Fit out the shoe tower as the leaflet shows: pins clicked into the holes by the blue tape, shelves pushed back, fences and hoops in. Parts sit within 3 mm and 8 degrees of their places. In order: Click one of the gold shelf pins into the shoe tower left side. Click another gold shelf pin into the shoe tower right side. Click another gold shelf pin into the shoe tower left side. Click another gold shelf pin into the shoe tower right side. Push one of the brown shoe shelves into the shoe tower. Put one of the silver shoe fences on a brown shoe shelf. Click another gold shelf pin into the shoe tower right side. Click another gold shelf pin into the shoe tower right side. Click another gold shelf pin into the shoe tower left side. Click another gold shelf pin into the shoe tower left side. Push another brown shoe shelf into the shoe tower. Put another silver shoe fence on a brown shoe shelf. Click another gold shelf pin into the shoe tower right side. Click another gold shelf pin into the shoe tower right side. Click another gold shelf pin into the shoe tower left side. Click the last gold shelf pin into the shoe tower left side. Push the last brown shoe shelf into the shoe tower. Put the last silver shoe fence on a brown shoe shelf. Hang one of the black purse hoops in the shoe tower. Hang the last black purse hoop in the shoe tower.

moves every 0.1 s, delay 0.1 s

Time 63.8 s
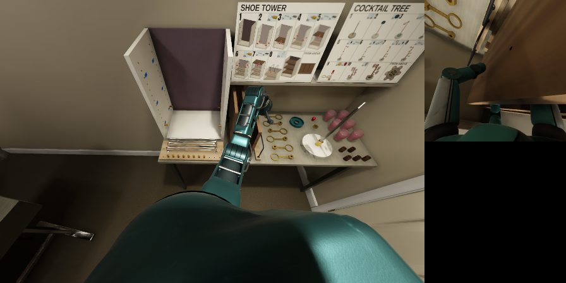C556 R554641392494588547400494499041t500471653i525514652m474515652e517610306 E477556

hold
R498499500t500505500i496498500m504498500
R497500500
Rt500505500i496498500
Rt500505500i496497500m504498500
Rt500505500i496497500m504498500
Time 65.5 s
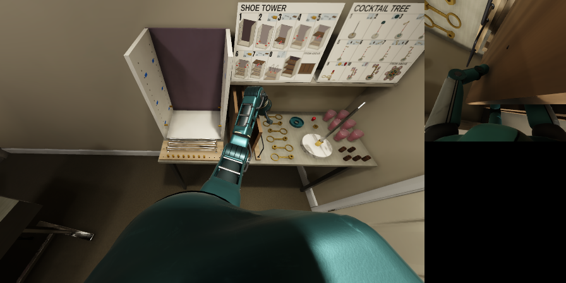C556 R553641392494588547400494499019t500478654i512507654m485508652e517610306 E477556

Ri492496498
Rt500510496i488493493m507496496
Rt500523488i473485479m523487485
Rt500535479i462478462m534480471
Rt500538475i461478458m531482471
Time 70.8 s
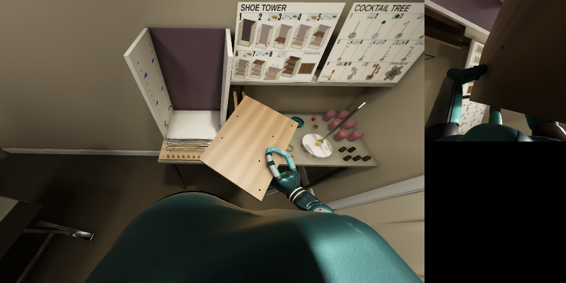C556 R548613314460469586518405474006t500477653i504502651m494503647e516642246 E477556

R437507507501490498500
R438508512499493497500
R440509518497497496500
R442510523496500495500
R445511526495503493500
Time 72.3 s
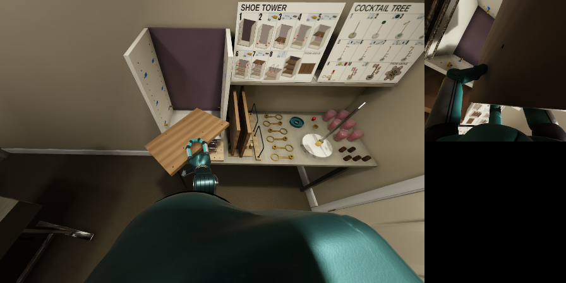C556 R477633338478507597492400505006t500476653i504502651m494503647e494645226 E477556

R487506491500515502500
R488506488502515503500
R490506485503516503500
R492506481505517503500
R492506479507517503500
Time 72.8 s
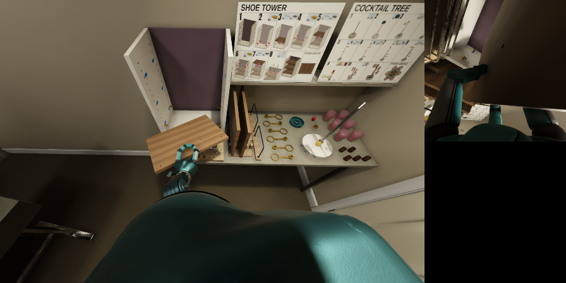C556 R471638333506509599495401509006t500476653i504502651m494503647e501645230 E477556

R493506477508517503500
R495506476509517503500
R497504480510515503500
R498502487509512503500
R500501497507507502500
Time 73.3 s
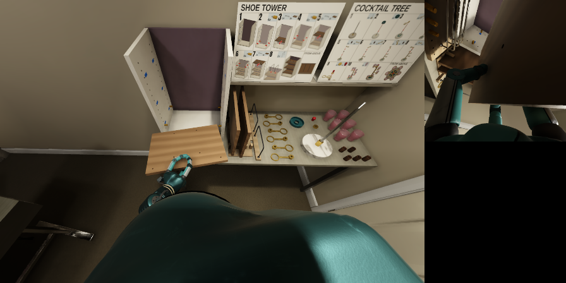C556 R468641321536499593500400498006t500476653i504502651m494503647e501645236 E477556

R501500506504503501500
R502498508503501500500
R501498504
hold
hold
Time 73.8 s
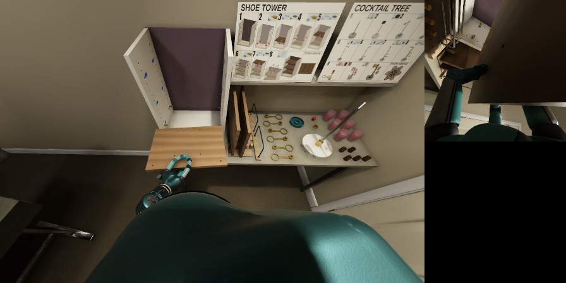C556 R468642323543495590501400494006t500476653i504502651m494503647e499646237 E477556

hold
hold
hold
R500497499
R500497499503500499500
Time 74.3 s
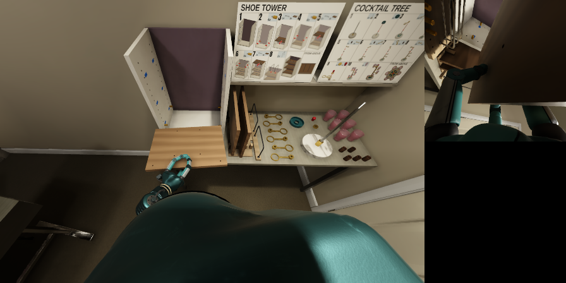C556 R468642323542495590501400494006t500476653i504502651m494503647e499646237 E477556

hold
Rm528483472
hold
hold
R500498503501501501500
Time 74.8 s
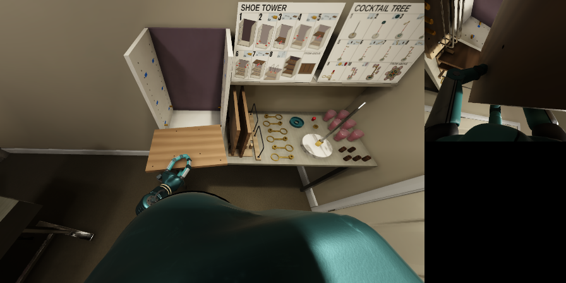C556 R468642322542494590500400493006t500476653i504502651m494503647e499646237 E477556

R500498507500502502500
R500498511499502502500
R500497512
R500498512501501500500
R500498512
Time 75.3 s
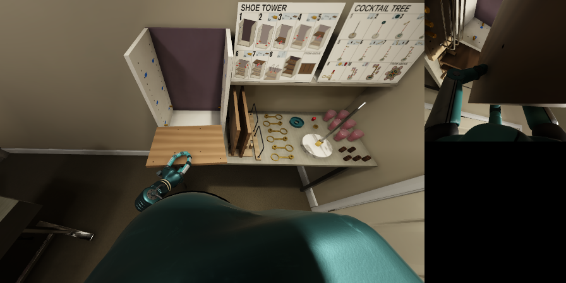C556 R468642327545498589502400497007t500476653i504502651m494503647e495646239 E477556

R500498510502501500500
R500497506502502500500
R500498504502503500500m528482472
R500498504502503500500m528482472
R500497507502503501500m528482472
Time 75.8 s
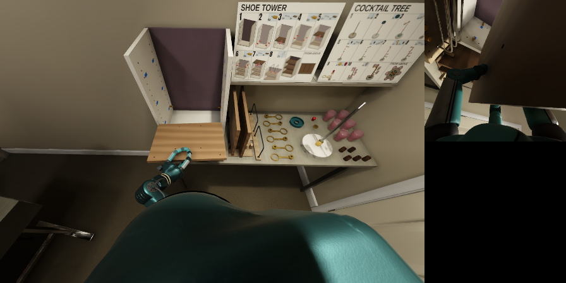C556 R468642332548499588502400498006t500476653i504502651m494503647e490646243 E477556

R500498509m528482472
R499498512503502500500m528482472
R498498514m528482472
R497498514502501500500m528482471
R496498513502501500500m528482472
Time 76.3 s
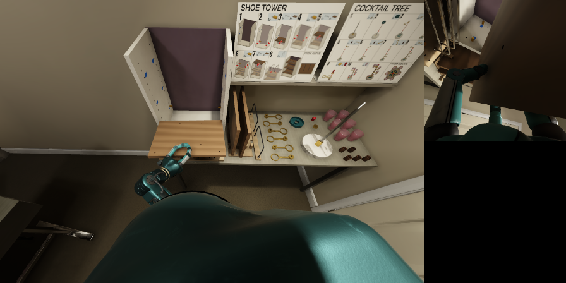C556 R468642338551499586502400497006t500476653i504502651m494503647e486646246 E477556

R497497508m528482472
R499497502502501500500m528482472
Rm528482471
Rm528482471
R501498501m528482471
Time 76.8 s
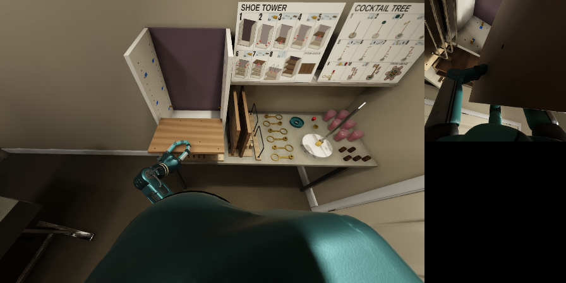C556 R466642341552499585502400498007t500476653i504502651m494503647e483645249 E477556

R500499509502500500500m528482472
R500499518501500500500m528482472
R501499529499500500500m528482471
R501500537499500500500m528482471
R500500541499501500500m528482472
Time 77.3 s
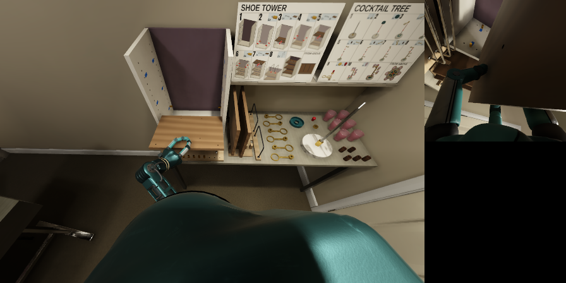C556 R466643349552501585502400500006t500476653i504502651m494503647e480644254 E477556

R501500542498500500500m528482472
R501500542498500500500m528482471
R501499541498500500500m528482472
R500499539498500500500m528482472
R500500539499500500500m528482471
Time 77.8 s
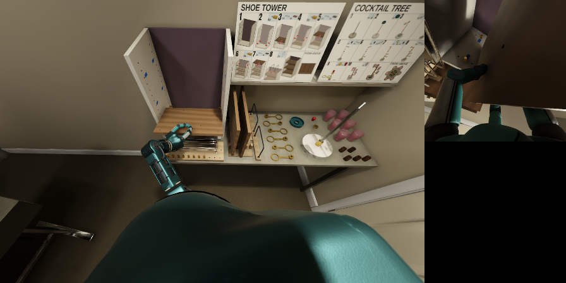C556 R466644371553507585502400507007t500476653i504502651m494503647e472638271 E477556

R500501537499499500500m528482471
R500501534499499500500m528482471
R500503532499500501500m528482471
R500506528500500501500m528482471
R500513519m528482471
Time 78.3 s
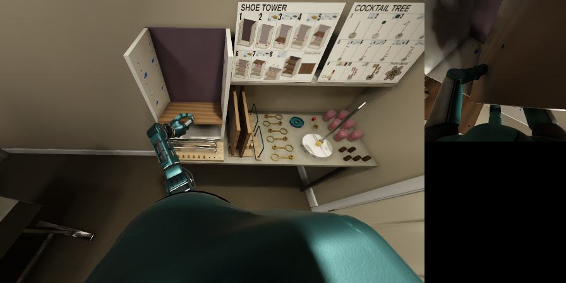C556 R466646392553512584502401513006t500476653i504502651m494503647e468628287 E477556

R500520509501500500500m528482471
R500523503m528482471
R500524501m528482471
R500523501m528484473
R499520502
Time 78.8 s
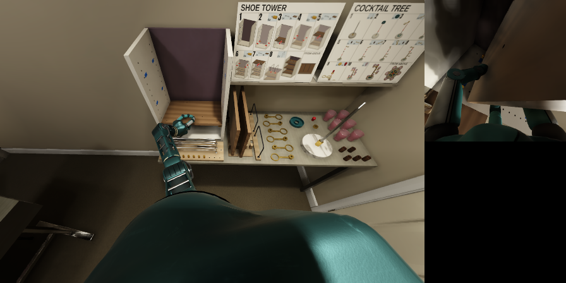C556 R467657398553512584502401513006t500477653i504502650m495503647e466622294 E477556

R500513502i466480464
R500506503
hold
R500501502498499500500
hold
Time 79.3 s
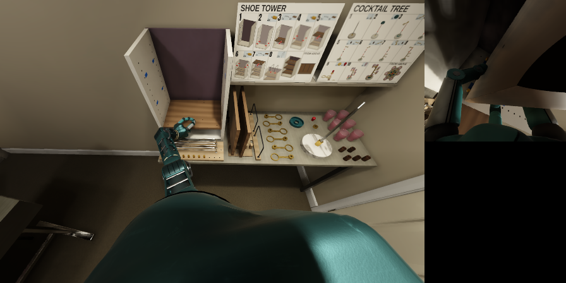C556 R466662399553511584502401511006t500475654i504502650m495503647e465621296 E477556

hold
R500502501496500500500t500539476i467481465m527484474
R500502500t500530483i477487478m518490485
Rt500510494i502501496m496502500
R500503499t500494498i522512502m479512505
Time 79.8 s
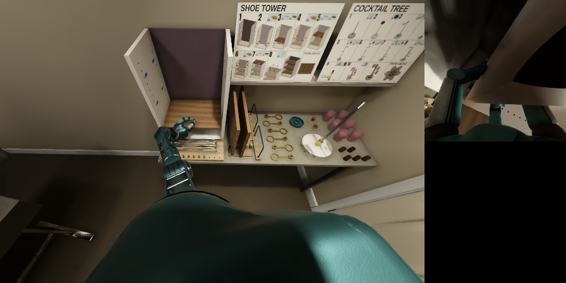C556 R466662398553512584503401513007t500475654i504502650m495503647e465621295 E477556

R503503495493499504500t500492499i524514503m478513506
R505503490488497508500t500491500i525514504
R501501485486492512500t500495501i511507502
R496499482487488513500t500499501i503502501
R492497479489489512500i498499500
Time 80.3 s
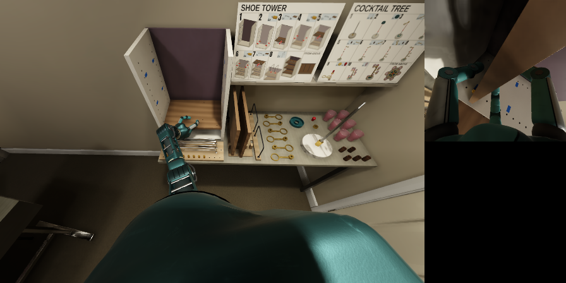C556 R467664395545530584512405527049t500467652i530517652m473515652e470626291 E477556

R491496476491492509500t500501500
R492494475493495507500
R494493474494497506500
R495491475495498506500
R495488476495499507500
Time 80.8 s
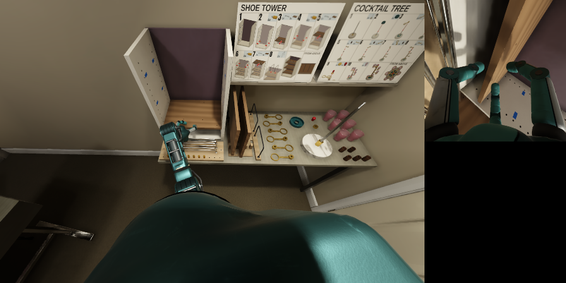C556 R463661382526549583523413544048t500468653i528516652m472516652e476633283 E477556

R494484476496500509500
R494482477497502511500
R496484485499504511500
R499487497502507510500
R502491513505511510500
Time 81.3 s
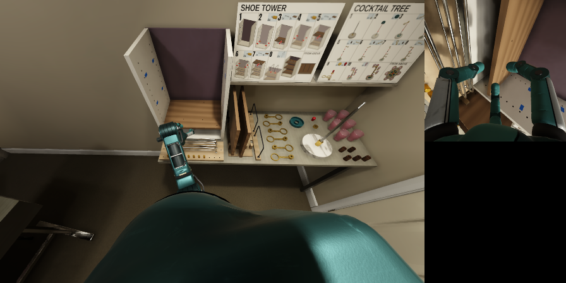C556 R459653370518558580538421549048t500468653i528516652m472516652e478636278 E477556

R504494525508513510500
R504497527508512508500
R503498521507509506500
R502499511504505503500
hold
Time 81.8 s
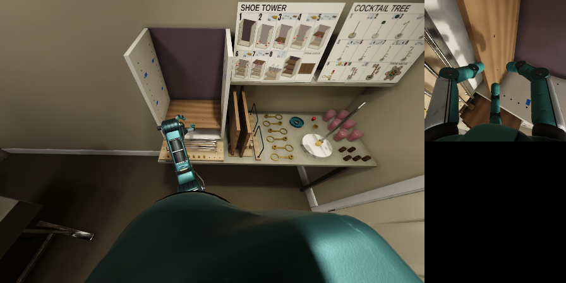C556 R461650380525552582558425530048t500468653i528516652m472516652e477634282 E477556

hold
hold
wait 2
R500500501
hold
hold
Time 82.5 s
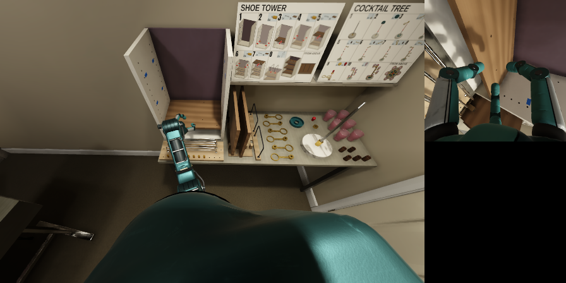C556 R461650381526551582559425528048t500468653i528516652m472516652e477634282 E477556

R500501500
hold
hold
Rt500497501i502501501m497501501
Rt500485504i513507504m487508504
Rt500470504i529517504m471517504
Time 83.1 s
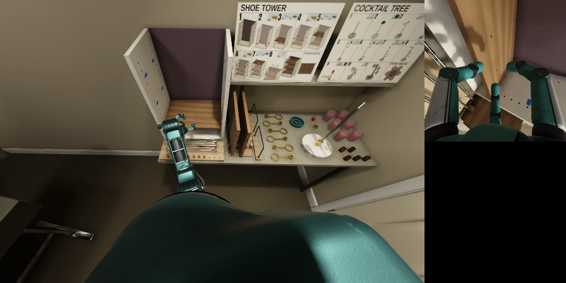C556 R461650381526551582559425528051t500466653i529517653m471517653e477634282 E477556

Rt500455500i538522500m462522500
Rt500466497i533519496m467519496
Rt500477495
Rt500490497
hold
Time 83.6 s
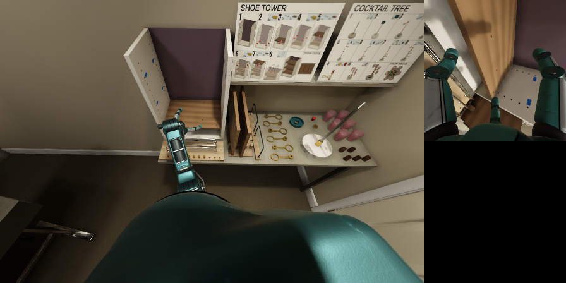C556 R461650381526551582559425528148t500417653i572541653m428541653e477634282 E477556

Rt500499500
Rt500502500
R500500499500500501500t500510500i495497500m505497500
R500500498499502502500t500513500i490494500m510494500
R501500497499503504500t500511500i490494500m511494500
R501500497499504506500t500508500i491495500m510494500
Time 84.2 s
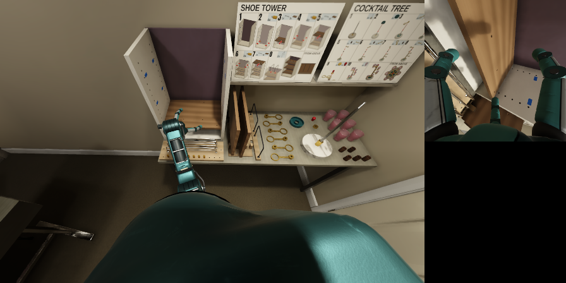C556 R461651381526552581561426528139t500423653i568539653m432539653e478634282 E477556

R502500495498506507500t500505500i491495500m510494500
R502500494497507508500t500505500i490495500m510494500
R501500493496508509500t500505500i491495500m510494500
R502500492496509510500t500507500i491495500m510494500
R502500491496510511500t500508500i490494500m510494500
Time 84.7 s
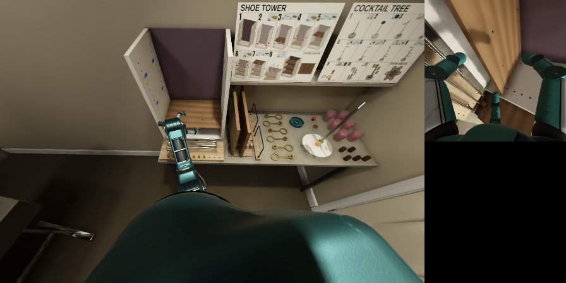C556 R462651378528559576573436523108t500434653i553531653m448530652e478634282 E477556

R502501491495510511500t500508500i490494500m510494500
R503501491495510511500t500508500i490494499m510494496
R503501491496510511500t500508499i490494493m510494491
R502502491495511511500t500508500i490494489m510494487
R502501492495511511500t500509500i489494486m510494488
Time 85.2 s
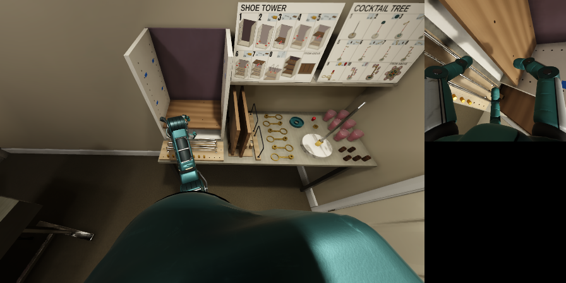C556 R463652372528571565588454512076t500446653i538522651m464521649e480635282 E477556

R502501492495510511500t500512494i490494490m510494493
R502502491495510511500t500512489i490494494m509495496
R502502491495511511500t500511486i491495498m508495499
R502503492495511510500t500511489i495497499
R503504492495511510500t500510494i495497500m505497500
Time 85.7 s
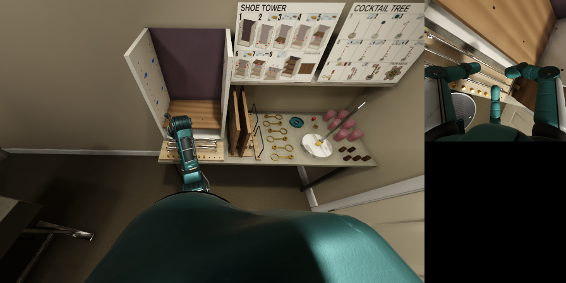C556 R464653367523582552597475497041t500464642i522513637m479512637e482635282 E477556

R502504492495511510500t500508498i496497500m504498500
R502504493494511510500t500506500
R502504493494511510500t500505500
R502506493495511510500t500506500
R502507493495511510500t500505500
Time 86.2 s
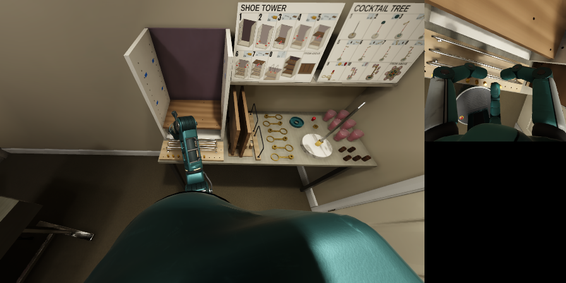C556 R465655363517591539597492478024t500476637i516509637m484509637e484636281 E477556

R502508494494511510500t500501499i497499499m502499499
R501511494494511510500t500502498i495497497m505497497
R501513495494510509500t500501500i500500501m499500500
R502515495495509508500i502501501m498501501
R502516497496508506500
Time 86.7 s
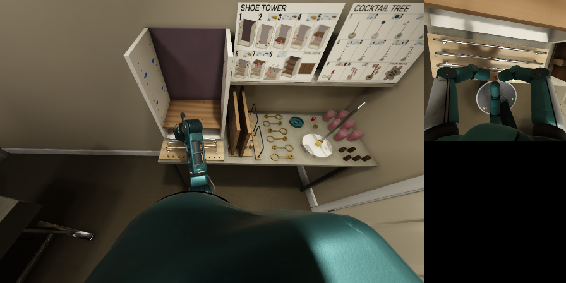C556 R466661359506596526591506459016t500481636i513508635m487508635e487637279 E477556

R501516498497506505500
R500514499498504503500
R500512500
R500510501500500501500
R500509501
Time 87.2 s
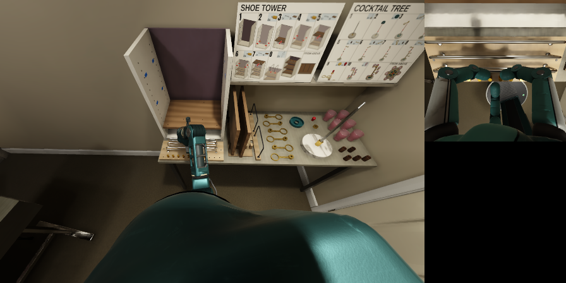C556 R466669358501598521586510449020t500481636i516509637m484509637e488638276 E477556

R500508501500500500500
R500508500
R500508501
R500508501
R500508501
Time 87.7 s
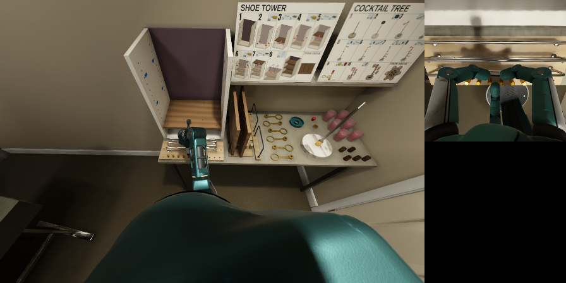C556 R466673358500598521586511449020t500481636i516509637m484509637e488639275 E477556

R500508501
R500508501
R500506501
R500504500
hold
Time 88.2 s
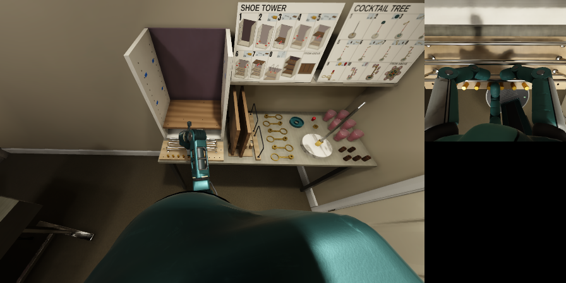C556 R466677359500598521586511449020t500481636i516509637m484509637e489639274 E477556

hold
hold
Rt500505500i496497500m505497500
hold
Rt500505500i495497500
Rt500504500i495497500m505497500
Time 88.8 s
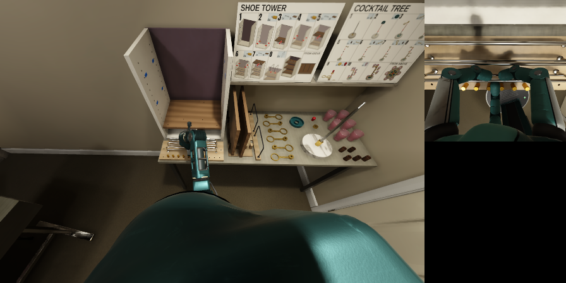C556 R466678359500598521586511449012t500486637i513507637m488507637e489639274 E477556

Rt500504500i495497500m502499500
Rt500504500i495497500m500500499
Rt500505500i495497499
Rt500505500i495497499
Rt500505500
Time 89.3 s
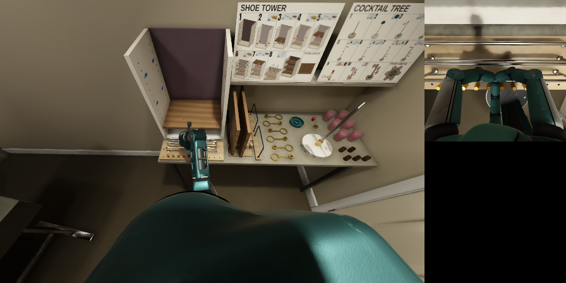C556 R466678359500598521586511449005t500491637i507504637m487507637e489639274 E477556

Rt500502497i496497496m505497496
Rt500505494i492495492m509495493
Rt500506493i489494489m512493491
R500496501i490494491
R500488500t500504498i493496495m508495496
R500481500t500501499i496498497m505497498
R499477500
